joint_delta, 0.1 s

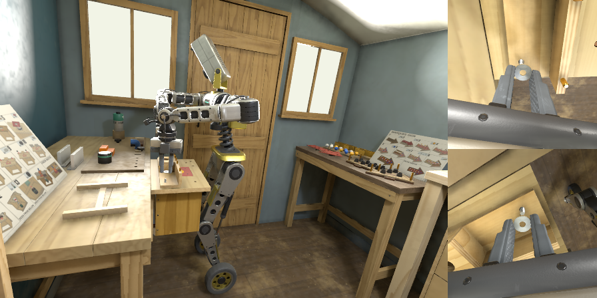R joints 91 -10 -99 80 92 -81 104, 359 132 945, 0 0 -100, -24 -97 0, 22. L joints 112 86 -121 110 88 -81 -81, 356 422 945, 0 0 -100, -97 25 0, 21. Torso joints 442. Base. Camera 414 1238 1251, -32 -91 -25, -95 30 10

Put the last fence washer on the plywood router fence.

R480498484490484514495478 L474492489489491536498479 B500500500
